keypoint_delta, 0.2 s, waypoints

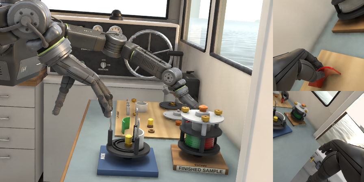R -97 198 644, 0 100 1, 97 0 23, 81, tips 13 -10 103, 18 89 104, 3 90 105, -11 90 102, -24 88 86. L 244 418 1288, 0 100 0, -89 0 45, 0, tips 12 -32 105, 20 -44 106, 5 -45 105, -8 -34 55, -18 -33 49. Base. Camera 467, 2 23 97, 100 -7 0

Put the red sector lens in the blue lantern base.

R500500500 L500498500t502489496i498507498m500505498r500500498l501500498 B500500500
